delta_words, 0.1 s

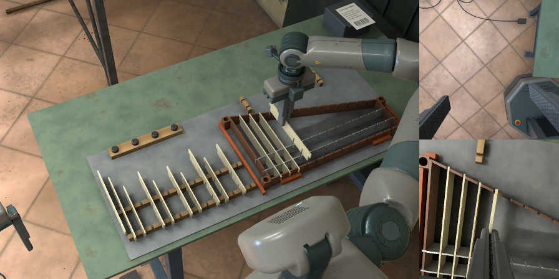R 204 1175 988, 0 100 0, 90 0 44, 2. L -427 1018 484, 0 100 0, 79 0 62, 128. Base. Camera 1257, 0 79 62, 100 0 0

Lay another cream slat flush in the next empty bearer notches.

R down 5 near 1 tipaway 0 close 2 L right 0 B500500500
